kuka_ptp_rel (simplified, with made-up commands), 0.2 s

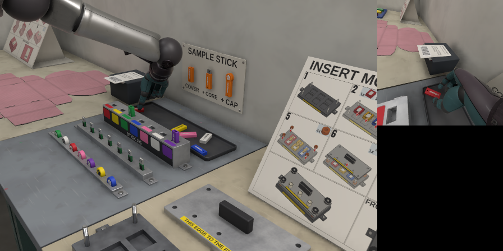R joints -19 88 -50 43 -78 -74 105, 703 173 31, -29 24 -93, 64 77 0, 13, tips 15 27 124, 15 67 125, 7 43 74, -10 40 66, -21 39 59. Torso joints 738. Base. Camera 145 -735 447, 58 70 -42, 78 -63 1

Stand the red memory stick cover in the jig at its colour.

PTP_REL {A1 0.31, A2 0.82, A3 0.22, A4 -0.76, A5 0.15, A6 0.45, A7 -0.12}
GRIP(8.8)
SET_thumb({thumb_x 0.0, thumb_y 5.2, thumb_z 0.1})
SET_index({index_x 0.3, index_y -4.5, index_z -0.7})
